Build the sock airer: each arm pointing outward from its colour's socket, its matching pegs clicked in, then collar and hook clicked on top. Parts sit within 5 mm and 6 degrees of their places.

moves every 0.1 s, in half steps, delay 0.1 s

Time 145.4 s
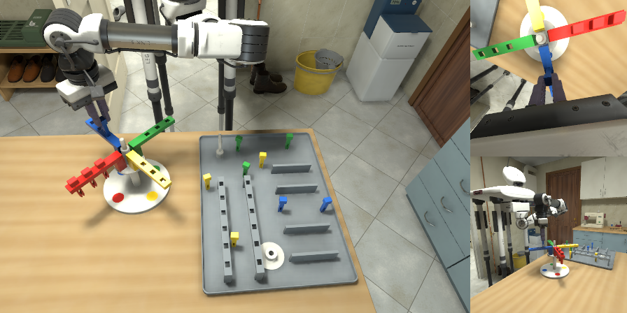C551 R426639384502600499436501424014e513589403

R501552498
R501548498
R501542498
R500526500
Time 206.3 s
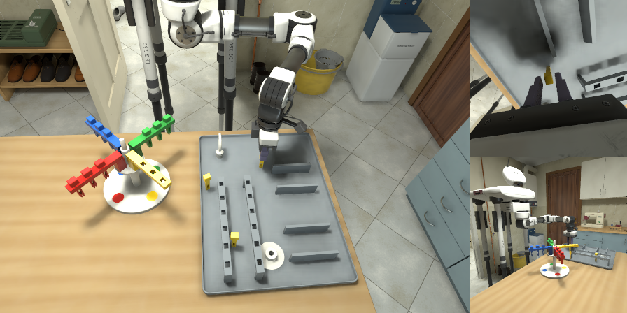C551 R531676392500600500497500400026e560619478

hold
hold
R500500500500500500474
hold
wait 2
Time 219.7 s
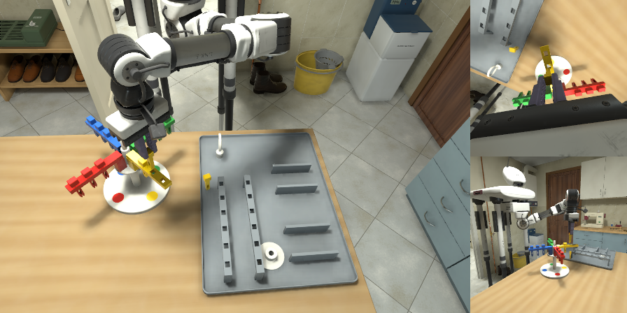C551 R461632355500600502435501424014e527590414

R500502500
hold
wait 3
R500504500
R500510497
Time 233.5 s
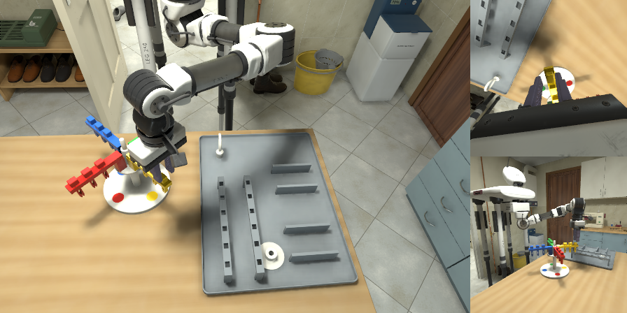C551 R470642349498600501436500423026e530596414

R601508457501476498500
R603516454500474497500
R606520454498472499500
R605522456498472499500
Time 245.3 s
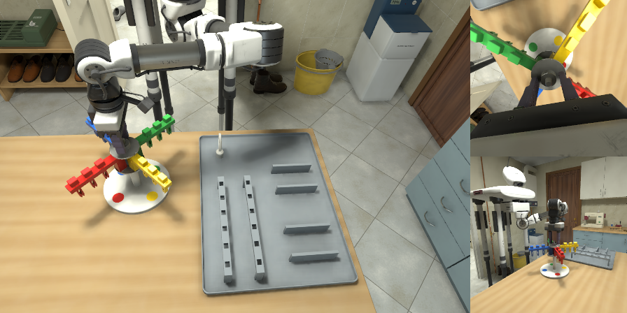C551 R440644372500600501508501400041e522593409

R530460517500514500500
R550478524500522500500
R559494529500530500500
R554504528500536500500
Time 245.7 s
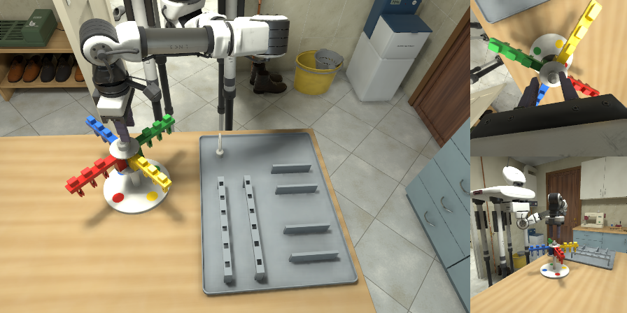C551 R446636375500600500500500400034e527591413

R551510526498538499500
R550512524500538497500
R550512524501538498500e537512540
R548512526501538498500e537496550
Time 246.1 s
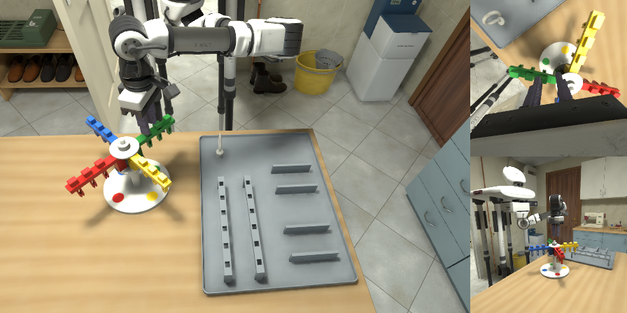C551 R457638381500600500474500404028e536596421

R548510526500538500500e537504550
R548510526500538500500e536522544
R550512524500538500500e534514550
R550514524501538498500e532500556
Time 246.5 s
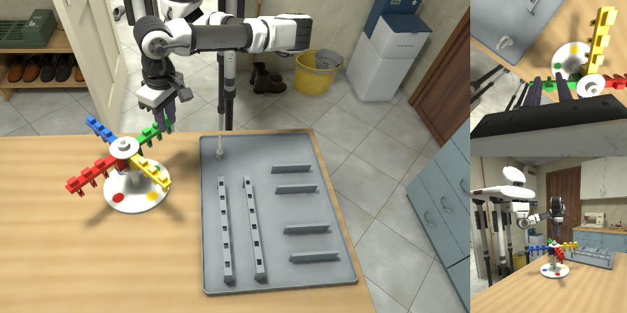C551 R467640386500600500448500414028e544598430

R548512526500538497500e529500557
R548512526501538498500e528502558
R548514526500538500500e525504561
R550514524500538500500e525514558
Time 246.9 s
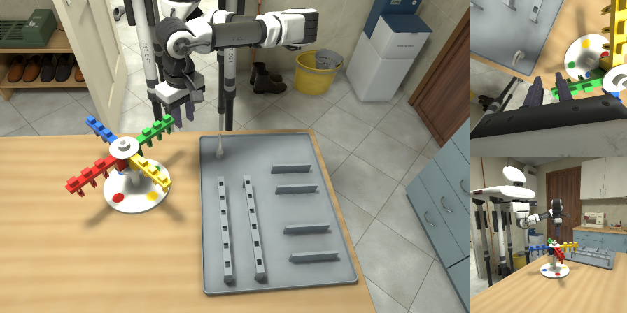C551 R477642391500600500427500432028e550599442

R548516526500538500500e521528550
R548520523501538498500e520518555
R545524523500538497500e517506559
R545524523500538497500e517512559
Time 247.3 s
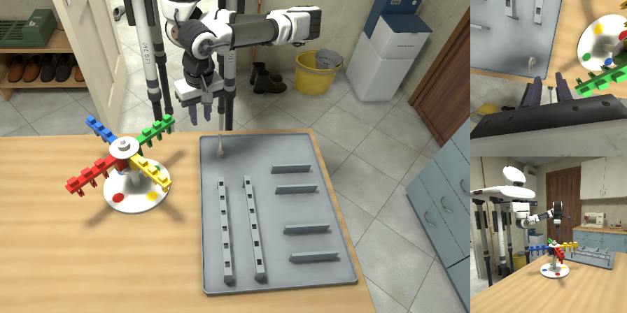C551 R487646396500600500411500454028e555603454

R542530524500538500500e513532548
R541538520500536500500
R535550517500532500500
R527558514501526498500
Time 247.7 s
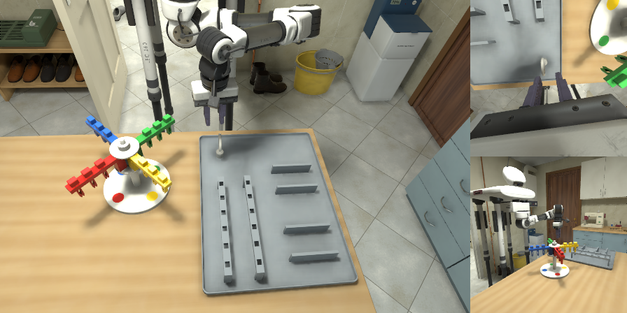C551 R496652401500600500402500479028e558608465

R515550507501514498500
R506536502
R502520501
R500510500500500500500
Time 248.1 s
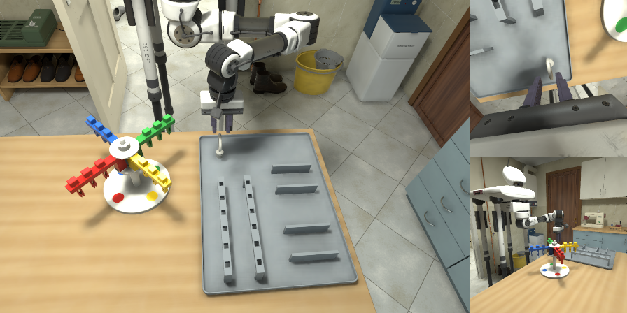C551 R499662403500600500400500491028e559616470

hold
R501502498
hold
R500500500
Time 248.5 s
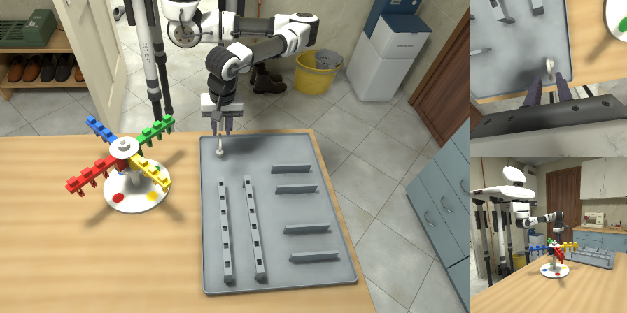C551 R500664403500600500400500491028e559616470

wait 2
R497512500
R494524501
R494542501
R496554499
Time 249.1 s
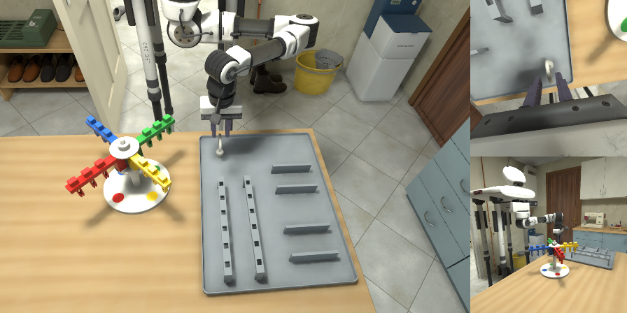C551 R499667403500600500400500491028e559618469

R498564499
R498562499
R500550500
R500534500
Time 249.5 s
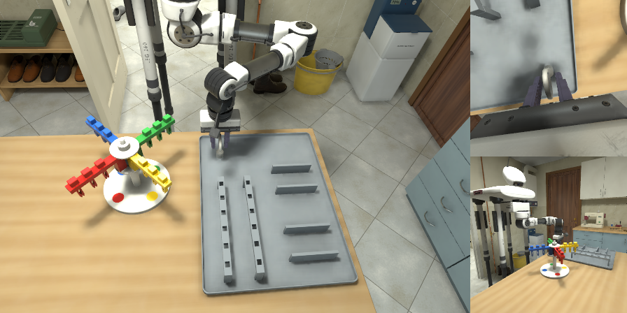C551 R498679403500600500400500491028e559623469

R500518500
hold
hold
R502498501500500500472
hold
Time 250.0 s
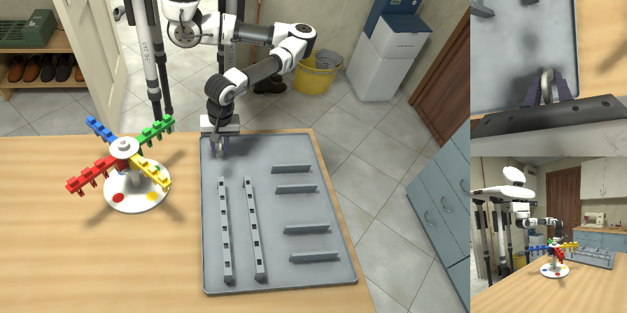C551 R498683403500600500400500491028e559626470

R500500500
hold
hold
hold
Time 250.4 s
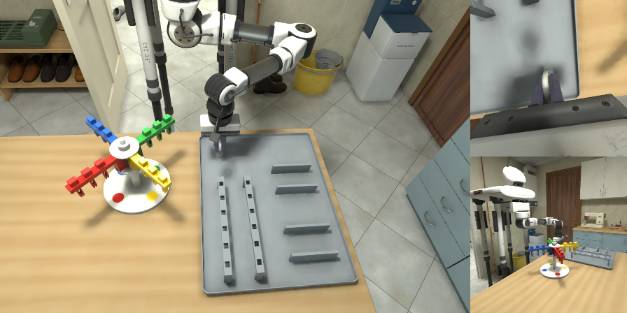C551 R499683403500600500400500491007e559625470

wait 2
R500488500
R500470500
R498442499500496500500
R497420498500490500500
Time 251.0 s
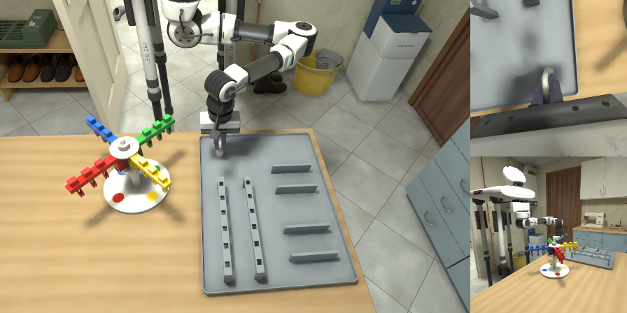C551 R499679403500600500400500491007e559624470

R491412495500478500500
R487414494500466500500
R481422492500460500500
R476430488499458502500
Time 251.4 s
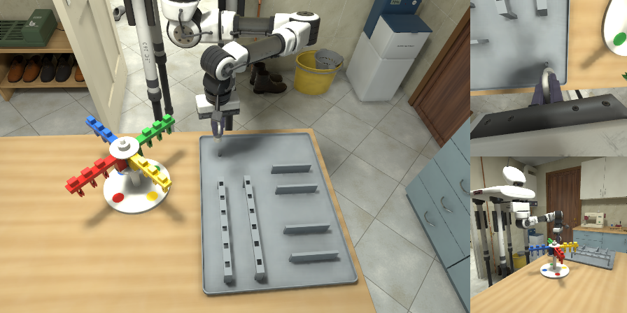C551 R497661402501600500404500473007e559614467

R471436485499460502500
R465438483500460500500
R459442480502460501500
R455448477502460501500
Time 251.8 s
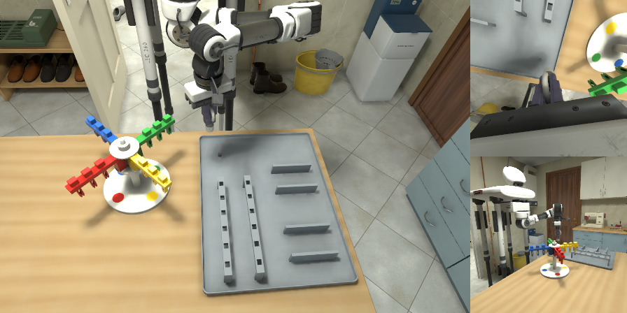C551 R490647399501600500416501446007e557603460

R452454474499460502500
R447458473499460502500
R443462472499458502500
R441468468500458500500
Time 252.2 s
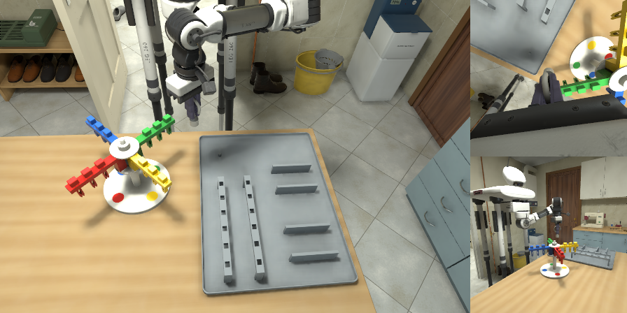C551 R480638393500600500435500424007e551591451

R439474467500460500500e464478436
R439478467499460502500e462492432
R437480467500460503500e460492435
R437478467500460500500e457490435
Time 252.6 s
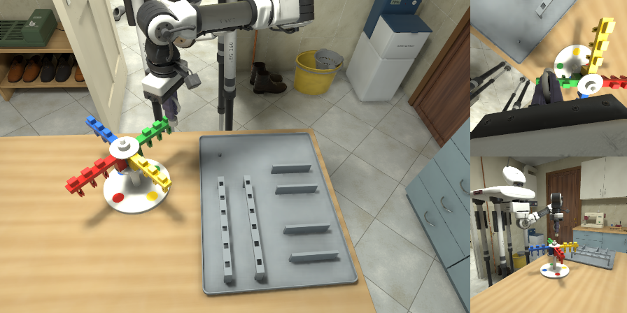C551 R467632386501600500459500409007e543585438

R438478468500460500500e456498434
R439480467500458500500e456506434
R435482466499458502500e449494442
R432482463499460502500e443482449
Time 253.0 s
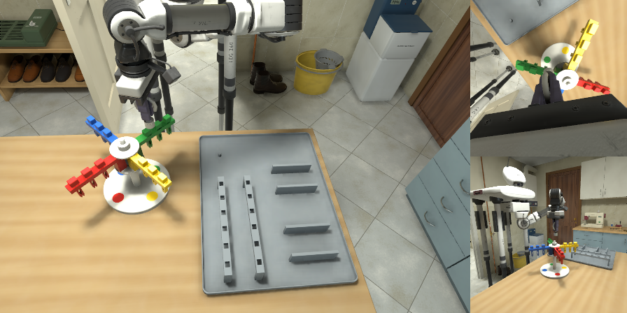C551 R454628380501600501488501401007e533584424

R431490465499470502500e443500444
R437502467500480500500e448516443
R459516478500488500500
R483522489
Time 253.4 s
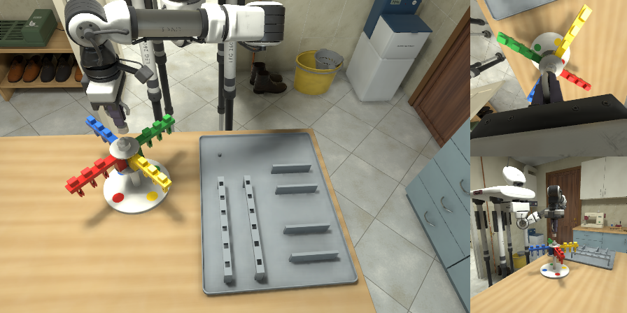C551 R442627374501600501506500400007e522584413

R496518499
R499510502
R500504500
hold
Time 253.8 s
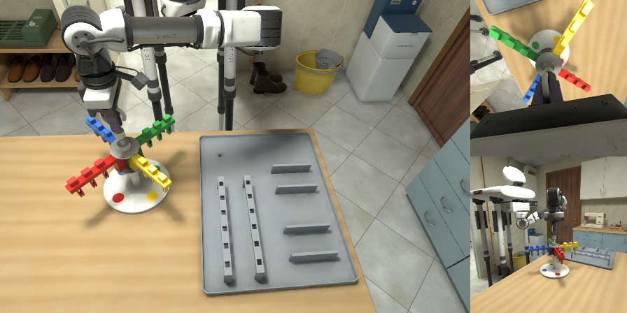C551 R440630372501600500509500400007e520585410

hold
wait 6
R500506500
R500512500
R500518500
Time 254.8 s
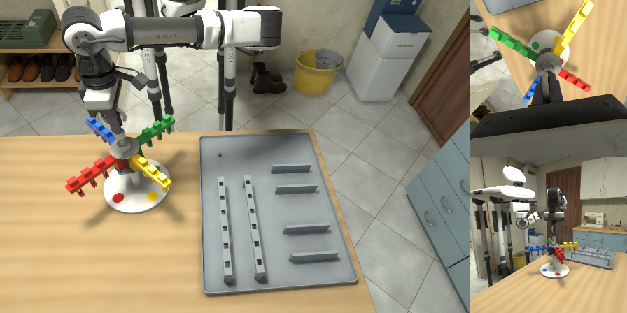C551 R440631372501600500509500400007e520585410

R500518500
R500512500
hold
hold
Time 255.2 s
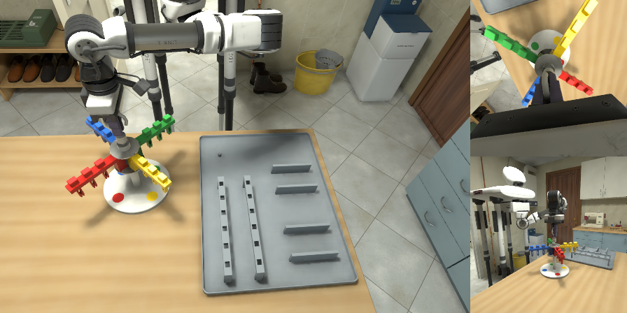C551 R440634372501600500509500400007e521587410

R500500500
R500502500
R500514500
R500526500
R500528500
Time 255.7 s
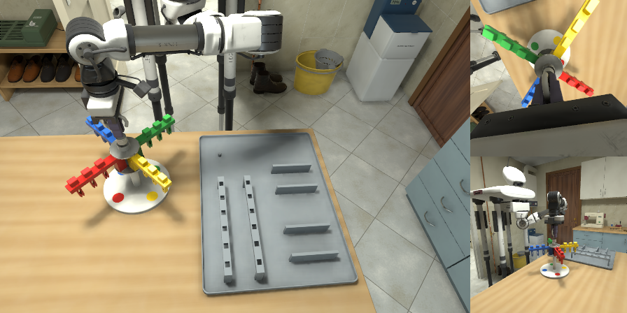C551 R440635372501600500509500400007e521587410

R500532500
R501534498
R500534500
hold
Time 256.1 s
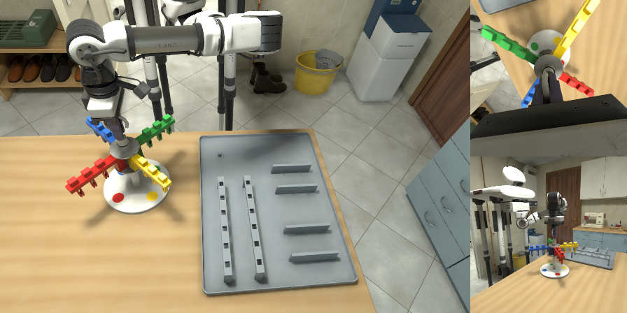C551 R440636372501600500509500400007e521588410

hold
R500514500
R500498500
R500494500
hold
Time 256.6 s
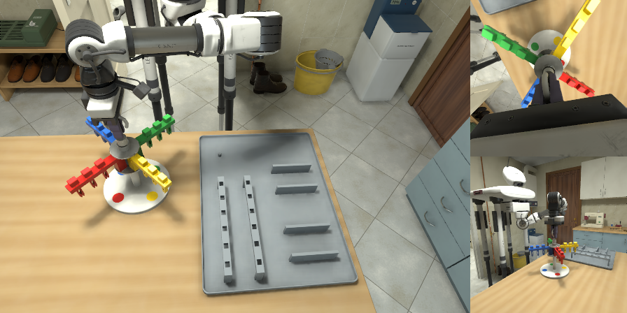C551 R440636372501600501509501400007e521587410

hold
R500494500499500502521
hold
hold
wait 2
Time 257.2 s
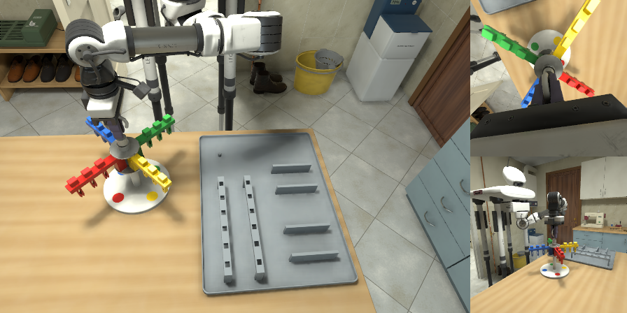C551 R440635372501600500509500400015e521587410

hold
hold
hold
R500490500
R500476500
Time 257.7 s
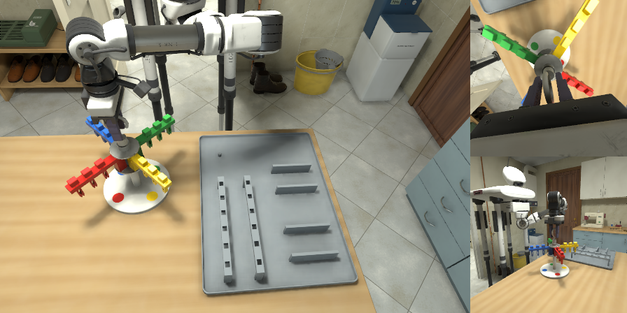C551 R440635372501600500509500400028e521587410

R499454502
R499434502500500500532
R500418503
R503412510
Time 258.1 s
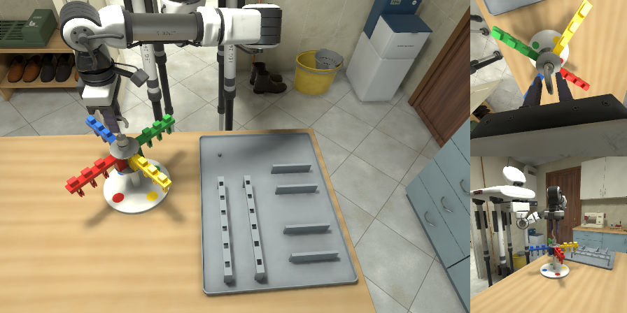C551 R440626372501600500509500400028e520583411

R509420533
R518436561
R525458584500500500500
R528476594
